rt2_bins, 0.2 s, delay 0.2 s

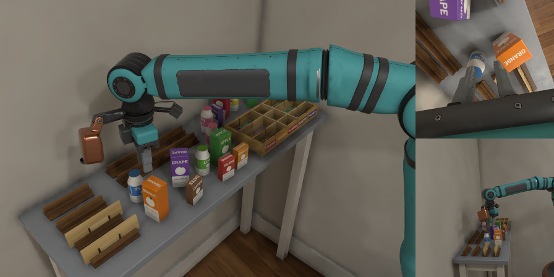R 566 501 133, 1 -1 -100, -100 3 -1, 30. Camera -95 701 685, 71 -40 -58, -49 -87 0

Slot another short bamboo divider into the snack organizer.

0 120 160 118 129 127 150 186
